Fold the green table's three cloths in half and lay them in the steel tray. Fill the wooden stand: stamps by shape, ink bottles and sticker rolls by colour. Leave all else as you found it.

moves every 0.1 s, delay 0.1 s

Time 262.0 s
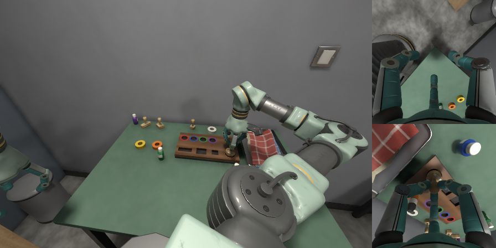C534 R553615370500600500402500479016t500484645i514508645m487508646e602570322 L395591299480598496412483544066t500541646i536479647m464479646e396536232 E440534

R501505499
R501506499
R501507499
hold
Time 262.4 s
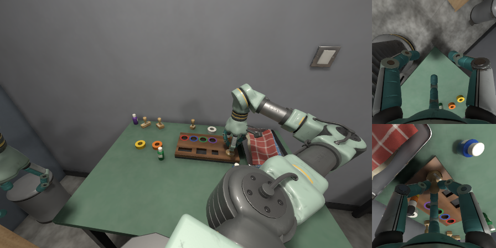C534 R554618370500600500402500479016t500484645i514508645m487508646e602572321 L395591299480598496412483544066t500541646i536479647m464479646e396536232 E440534

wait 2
Rt500506498i491494495m510496495
Rt500502499i497498498m503499498
Rt500499500i501500500m499500500
Rt500498500i502501500m498501500
Rt500497500i503502500m497501500
Rt500496500i503502500m497502500
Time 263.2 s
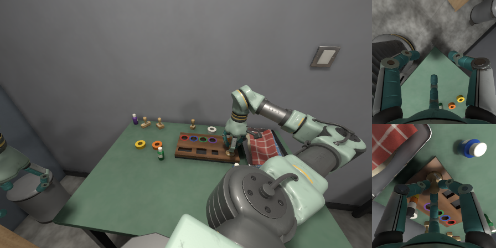C534 R554618370500600500402500479021t500482646i517509646m485509646e602572321 L395591299480598496412483544066t500541646i536479647m464479646e396536232 E440534

Rt500490500i509505500m490506500
Rt500490501i508505501m491505501
hold
Rm496502501
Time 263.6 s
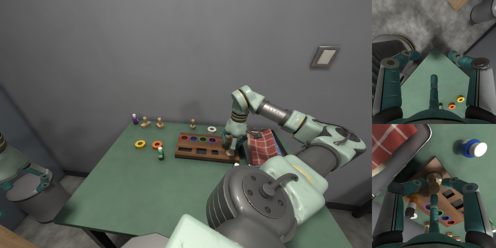C534 R554618370500600500402500479039t500472646i524514646m477514646e602572321 L395591299480598496412483544066t500541646i536479647m464479646e396536232 E440534

hold
Rt500499500
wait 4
R500495499
R500491498
R500485498
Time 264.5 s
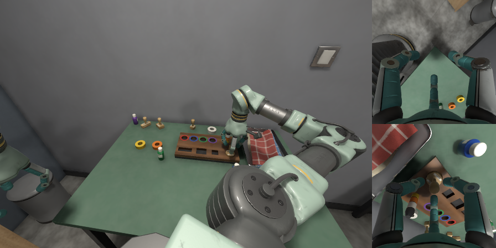C534 R554617370500600500402500479043t500470647i525515646m474515647e602572321 L395591299480598496412483544066t500541646i536479647m464479646e396536232 E440534

R500480498
R500477499
R499477501501499500500
R494478505501498500500
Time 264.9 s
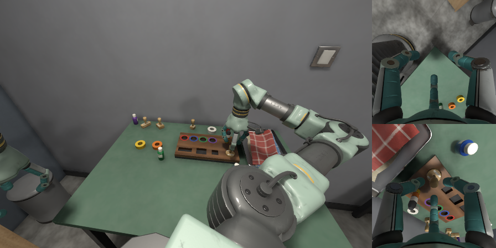C534 R553612370500600500402500479043t500470647i525515646m474515647e602569322 L395591299480598496412483544066t500541646i536479647m464479646e396536232 E440534

R488478510502496500500
R480479517502496500500e482491527
R474480524502495500500
R468482531502495499500
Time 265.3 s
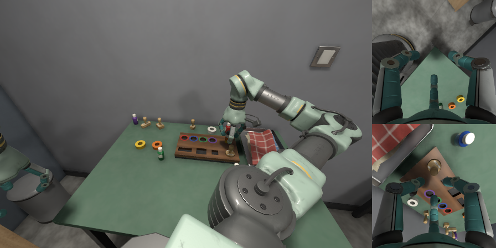C534 R548605376500600502403501474043t500470647i525515646m474515647e598565329 L395591299480598496412483544066t500541646i536479647m464479646e396536232 E440534

R465485535502495499500
R463487538502495499500
R463489538502495500500
R466492538502496500500
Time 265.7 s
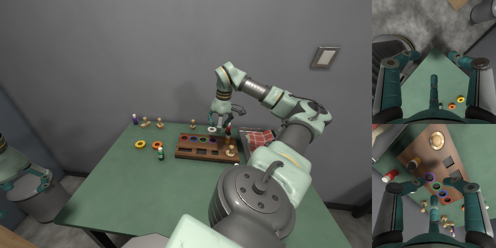C535 R536600388501600504405502469043t500470647i525515646m474515647e587560342 L395592299480598496412483544066t500541646i536479647m464479646e396536231 E440534

R469495537502496500500
R471498538502497500500
R473501540503498500500
R473504544
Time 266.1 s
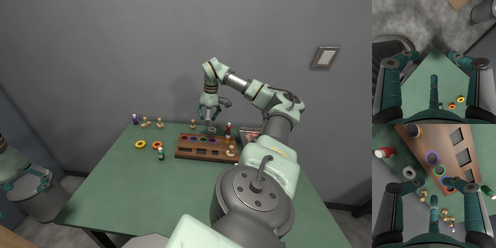C535 R526600402501600505406503465043t500470647i525515646m474515647e575559352 L395592299480598496412483544066t500541646i536479647m464479646e397536231 E440534

R474506546503499500500
R475509547
R477511545503499500500
R480513541503499500500
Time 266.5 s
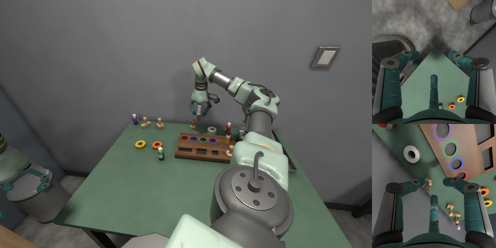C535 R518603416501600507407503465043t500470647i525515646m474515647e564559358 L395592299480598496412483544066t500541646i536479647m464479646e397536231 E440534

R483515535503499499500
R488517525
R492518516502499499500
R497521507502499500500
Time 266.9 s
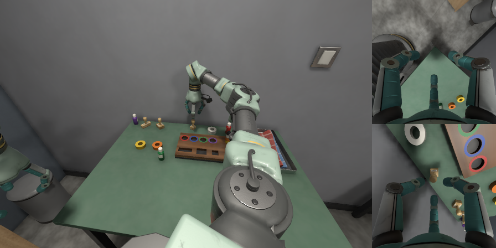C535 R513609428502600509407505463043t500470647i525515646m474515647e550560363 L395592299480598496412483544066t500541646i536479647m464479646e397536231 E440534

R499523502
R500524499
R500523499
R500518498
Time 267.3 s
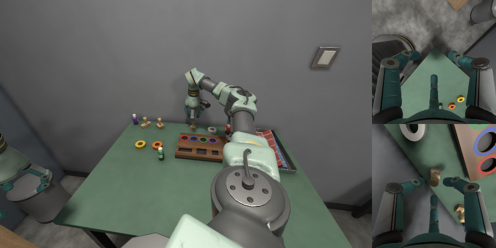C535 R512618429502599510407505463043t500470647i525515646m474515647e550562363 L395591299480598496412483544066t500541646i536479647m464479646e397536231 E440534

R501513498
R501507498
hold
hold
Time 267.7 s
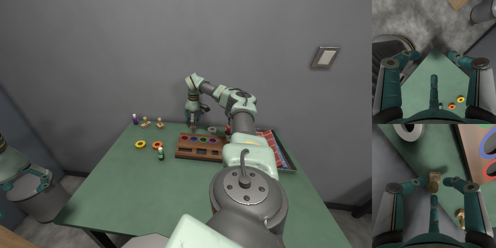C535 R512622429502599510407505463043t500470647i525515646m474515647e550563363 L395592299480598496412483544066t500541646i536479647m464479646e397536231 E440534

hold
Rt500505500i497498500m504498500
R501498499t500512500i490494500m511494500
Rt500512500i490494500m511494500
Rt500506500m507496500
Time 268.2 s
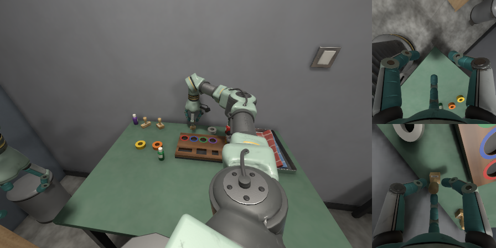C535 R513622429502599510407505463030t500478647i520512647m480512647e550564363 L395592299480598496412483544066t500541646i536479647m464479646e397536231 E440534

Rt500504498i495497498m506496497
R501498498t500503500i497498500m503498500
Rt500503499i497498499m504497498
Rt500507497i492495496m509495496
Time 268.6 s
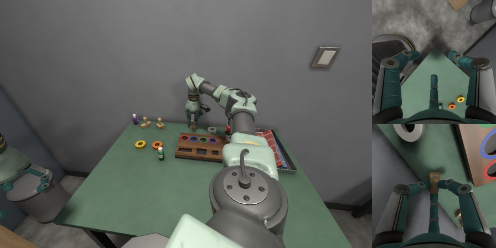C535 R513622429501599510407505463018t500483647i515509647m485509647e550563363 L395592299480598496412483544066t500541646i536479647m464479646e397536231 E440534

Rt500511495i487492492m514492492
hold
Ri488493493
Rm512493493
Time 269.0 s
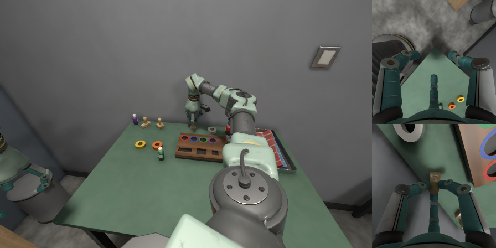C535 R513622429502599510407505463016t500484646i514508646m487508646e550563363 L395592299480598496412483544066t500541646i536479647m464479646e397536231 E440534

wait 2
R500493499
R500487498499500500500
R500479498498500499500
R500473495498499499500
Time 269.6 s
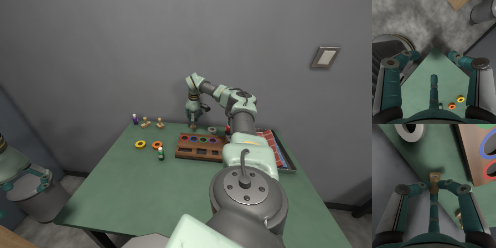C535 R513621429502599510407505463016t500484646i514508646m487508646e550563363 L395592299480598496412483544066t500541646i536479647m464479646e397536231 E440534

R501468486498497499500
R504466474499494500500
R507470462500492500500
R510477454500491500500
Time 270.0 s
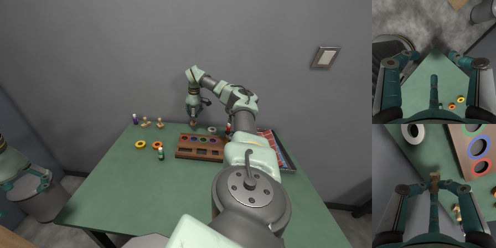C535 R513610424502600508409505459016t500484646i514508646m487508646e555560361 L395592299480598496412483544066t500541646i536479647m464479646e397536231 E440534

R513486451500490500500
R516493451499489500500
R520498452499488500500e540501480
R523500452499487500500e539503478
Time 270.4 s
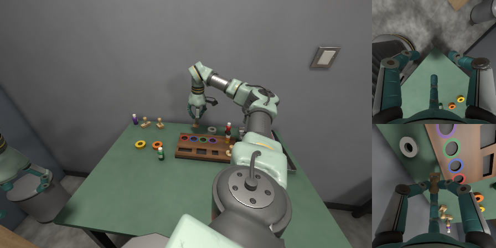C535 R517606411501600509414506450016t500484646i514508646m487508646e566559357 L395591299480598496412483544066t500541646i536479647m464479646e397536231 E440534

R525501452499487500500e540504475
R526500452499487500500e538503473
R526500452500487500500e537502471
R526502452500487500500e536502469
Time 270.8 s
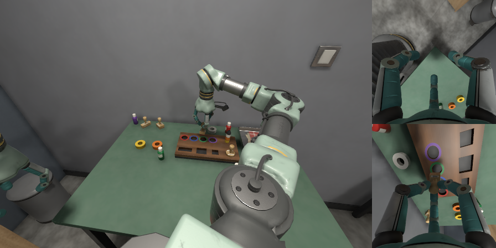C535 R525606393500600509423506436016t500484646i514508646m487508646e583559345 L395591299480598496412483544066t500541646i536479647m464479646e397536231 E440534

R526505451499489500500e535504468
R526508452499491500500e533504467
R521511461499493500500e524506471
R515513472500494500500
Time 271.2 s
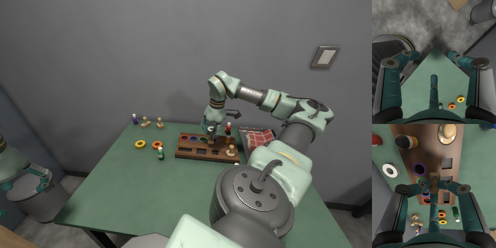C534 R534608378499600508432506427016t500484646i514508646m487508646e594561334 L395591299480598496412483544066t500541646i536479647m464479646e397536231 E440534

R508514484
R503513492
R501508497
R500504499499500500500
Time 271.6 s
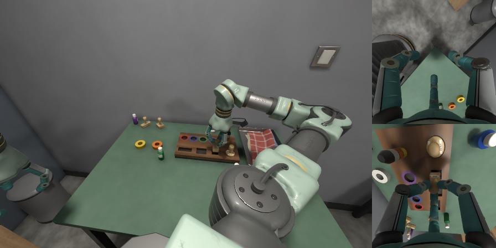C534 R536613373499600508435506424016t500484646i514508646m487508646e597562331 L395591299480598496412483544066t500541646i536479647m464479646e397536232 E440534

hold
hold
hold
R500499498
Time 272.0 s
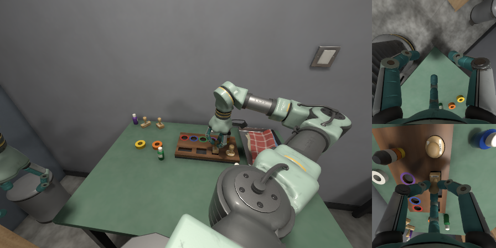C534 R536614373499600508435505424016t500484646i514508646m487508646e597562331 L395591299480598496412483544066t500541646i536479647m464479646e397536232 E440534

Ri487494494m512494494
R500500498
R501501498
R501503498
R501503498
R500503499
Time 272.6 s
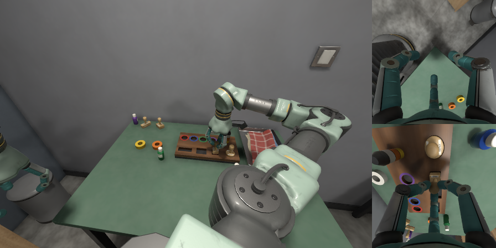C534 R536615372499600507435505424016t500484646i514509646m487508646e597563331 L395591299480598496412483544066t500541646i536479647m464479646e397536232 E440534

R500504499
R500505499
R500505499
R500503499
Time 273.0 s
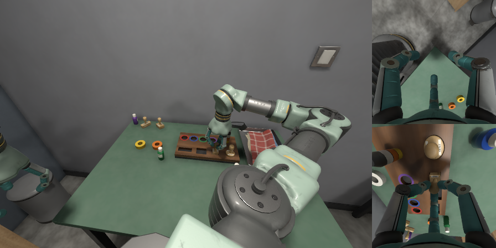C534 R536617372499600508435505424016t500484646i514509646m487508646e597563331 L395591299480598496412483544066t500541646i536479647m464479646e397536232 E440534

hold
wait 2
Rt500507497i490495495m509495495
Rt500502499i497498499m503498499
Rt500499500i501500500m499500500
